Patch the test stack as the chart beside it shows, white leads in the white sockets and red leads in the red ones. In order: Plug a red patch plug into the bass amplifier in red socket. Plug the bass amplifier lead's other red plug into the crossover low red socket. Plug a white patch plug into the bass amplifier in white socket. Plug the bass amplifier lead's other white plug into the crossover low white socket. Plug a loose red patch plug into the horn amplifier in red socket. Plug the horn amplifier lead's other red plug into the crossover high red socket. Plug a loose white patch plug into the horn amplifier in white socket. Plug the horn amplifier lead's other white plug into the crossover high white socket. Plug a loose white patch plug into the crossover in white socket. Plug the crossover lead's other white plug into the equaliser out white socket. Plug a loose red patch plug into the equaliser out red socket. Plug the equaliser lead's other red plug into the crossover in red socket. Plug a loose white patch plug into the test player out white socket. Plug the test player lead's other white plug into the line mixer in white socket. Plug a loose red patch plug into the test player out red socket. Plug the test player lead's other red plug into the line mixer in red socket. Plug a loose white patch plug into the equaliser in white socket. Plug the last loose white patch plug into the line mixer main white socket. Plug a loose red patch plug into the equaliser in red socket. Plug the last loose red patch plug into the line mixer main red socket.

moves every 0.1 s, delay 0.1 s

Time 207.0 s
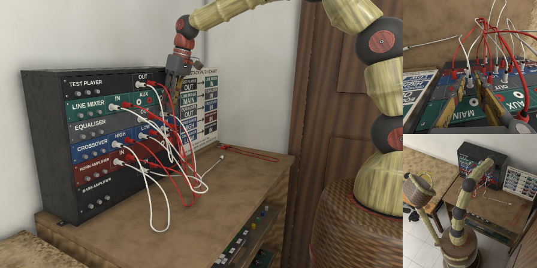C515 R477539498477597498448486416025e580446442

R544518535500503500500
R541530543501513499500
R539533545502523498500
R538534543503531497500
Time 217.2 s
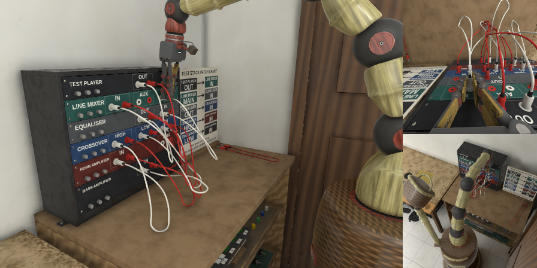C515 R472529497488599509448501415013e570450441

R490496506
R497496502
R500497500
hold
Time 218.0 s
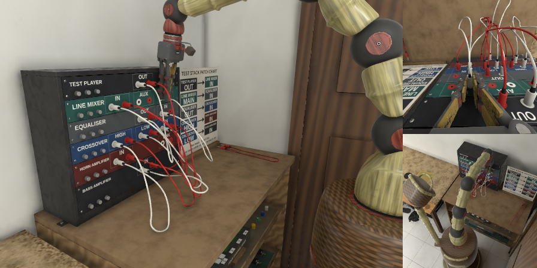C515 R470530498486598510447501415013e571449441

hold
hold
hold
hold
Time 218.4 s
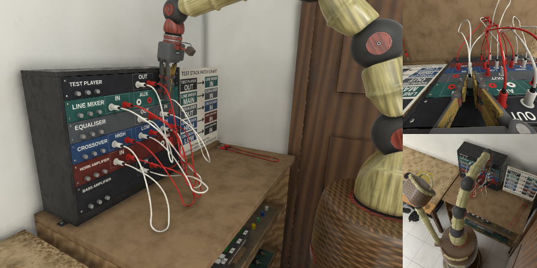C515 R470530498485598510447501415013e572449441

hold
hold
hold
hold
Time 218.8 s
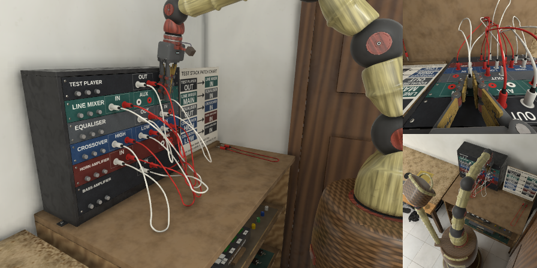C515 R470530498485598510447501415013e572449440

hold
hold
hold
hold
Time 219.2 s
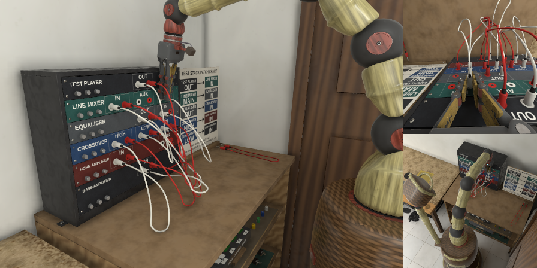C515 R470530498485598510447501415013e572449440

R501497499
R502498498501500501512
hold
hold
hold
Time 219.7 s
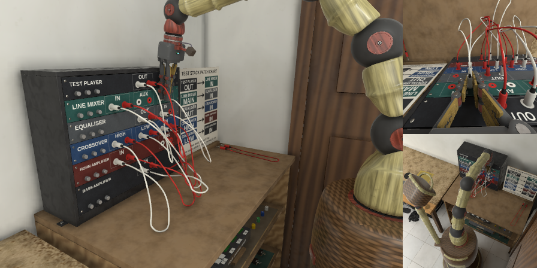C515 R470530498485598511447501415015e572449440

hold
hold
R502497499
R507490496
R513483494
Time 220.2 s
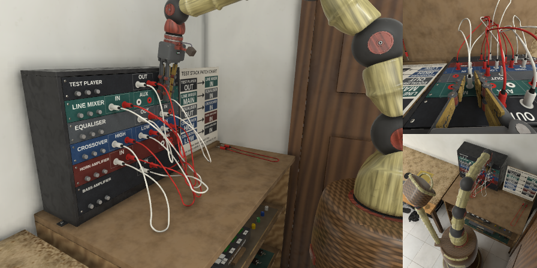C515 R471529498485598511447501415025e573448439

R524481499500501500500
R533487510
R537503527500502500500
R536517542500502500500
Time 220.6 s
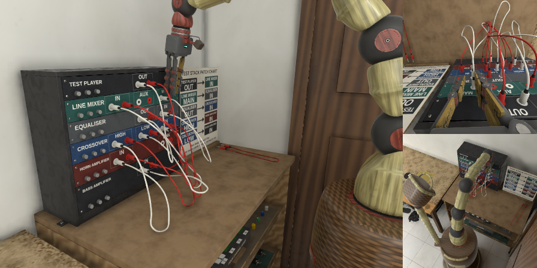C515 R479524498485598511447501415025e580444438

R534527549499502500500
R532528551500502500500
R532529549500503500500
R532529548501503500500
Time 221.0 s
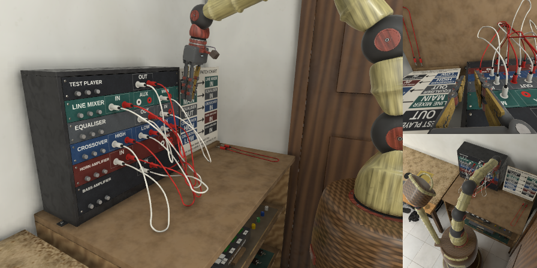C515 R492533517484598511445500417025e583445444

R531530548
R529530549501502500500
R528531549501503500500
R528532549
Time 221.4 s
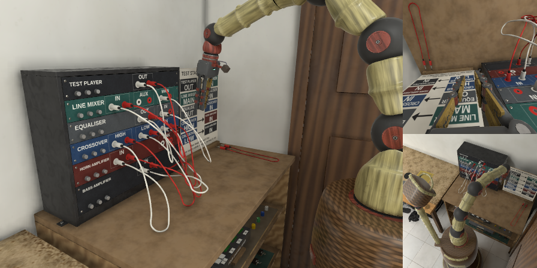C515 R504546537484598511442500419025e584450455

R528533547501502500500
R528532547501502501500
R527533547501503500500
R527534547501503500500
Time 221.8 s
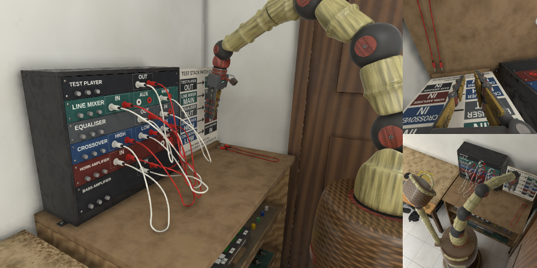C515 R515560557484598511439499421025e584458468

R526536546501503500500
R526537545
R524537543501502500500
R522536540
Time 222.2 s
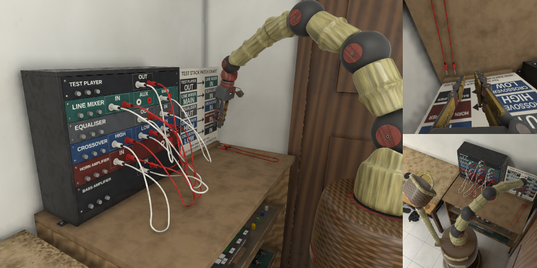C515 R525575576485598512437499423025e584469482

R517532531
R512526522501501501500
R507519512
R504514506
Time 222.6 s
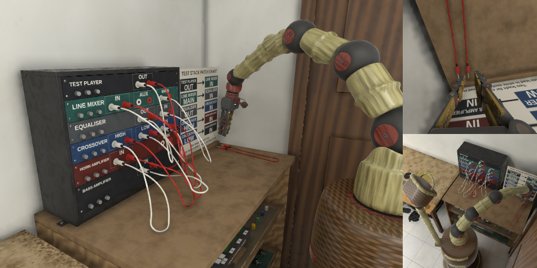C515 R532589590485598512435499424025e585481493

R502507502
hold
hold
R500498498
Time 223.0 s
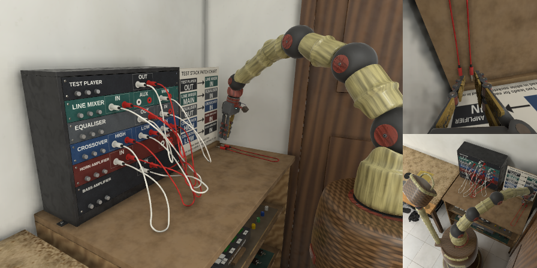C515 R534593592484598512435499424025e585484495

hold
hold
R501506497500499499500
R501515494500498499500
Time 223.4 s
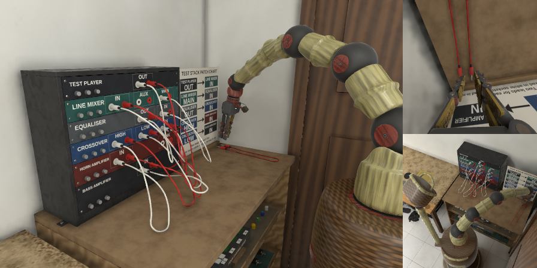C515 R533593592484598512435499424025e585484495

R501524493500498499500
R501525495
R501522497501499499500
R501518498
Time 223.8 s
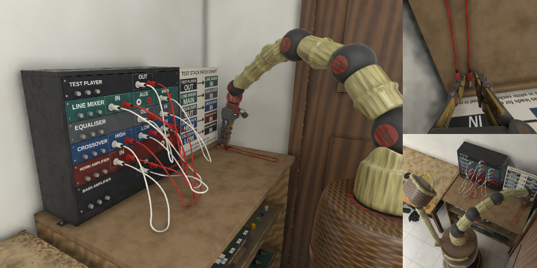C515 R533602590485598512437500423025e584487496

R501512498
R502507498
hold
R501500499
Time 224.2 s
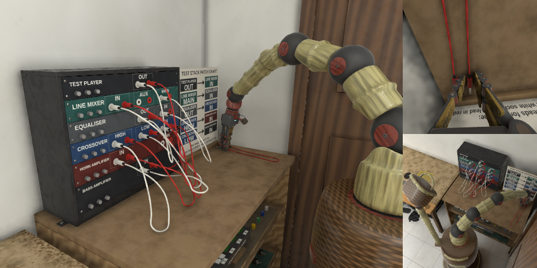C515 R533608590486598513437501422025e583489497

hold
hold
R501500499500500500475
hold
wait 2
